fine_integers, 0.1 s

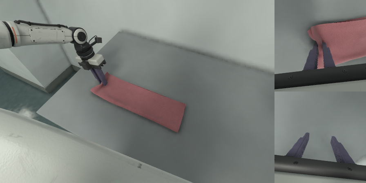R 393 -420 343, 19 -9 -98, 86 49 12, 69. L 501 350 172, -2 -23 -97, -10 -97 23, 15. Base. Head 20 54. Camera 138 25 720, 55 20 -81, 35 -94 0
39260,-41972,34328,14852,25293,276,6942,50060,35002,17156,29032,-1451,-79,1454,0,0,0,3524,9496

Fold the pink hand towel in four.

39272,-41963,34330,14852,25294,273,6942,50073,34709,17050,28838,-1440,-96,755,-18,0,0,3518,9493
